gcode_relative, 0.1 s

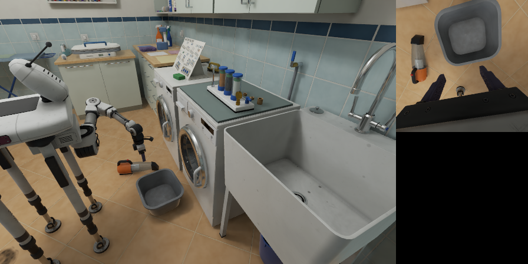R 536 44 442, 1 1 -100, -2 -100 -1, 80. Base. Camera 346 -1067 1307, 43 73 -53, 86 -51 -1

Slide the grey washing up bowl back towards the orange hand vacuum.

G91 G1 X-3.0 Y-3.7 Z4.7 A-0.3 B0.6 C0.0 S79.9
